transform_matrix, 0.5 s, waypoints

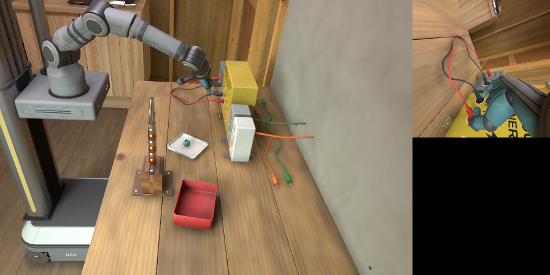R 609 -65 94, 44 0 -90, 5 100 2, 14, tips 14 21 91, 14 58 92, 5 37 62. Base. Camera 487 -1123 644, 9 81 -58, 100 -6 8
matrix: -0.896 0.045 0.442 0.609 0.050 0.999 -0.001 -0.065 -0.441 0.021 -0.897 0.094; gripper: 0.014; thumb: 0.014 0.021 0.091; index: 0.014 0.058 0.092; middle: 0.005 0.037 0.062
base: 0.000 0.000 0.000

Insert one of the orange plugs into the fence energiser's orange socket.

matrix: -0.834 0.412 0.367 0.573 0.426 0.904 -0.047 -0.091 -0.351 0.117 -0.929 0.162; thumb: 0.014 0.020 0.091
